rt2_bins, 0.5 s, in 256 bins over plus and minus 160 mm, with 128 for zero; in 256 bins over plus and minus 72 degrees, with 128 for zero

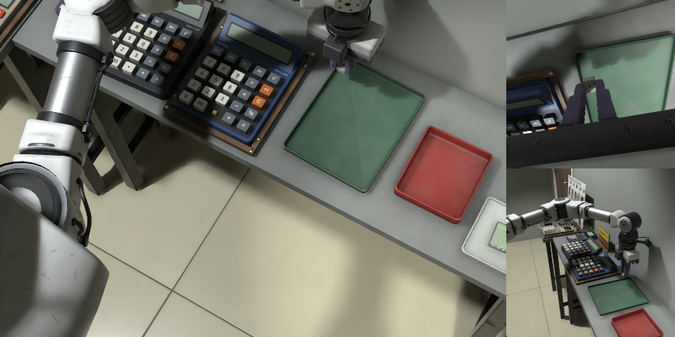R 770 -135 64, 0 1 -100, 11 -99 -1, 16. Camera 162 -487 1278, 28 28 -92, 59 -81 -6

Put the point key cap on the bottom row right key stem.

0 53 171 152 128 128 196 255
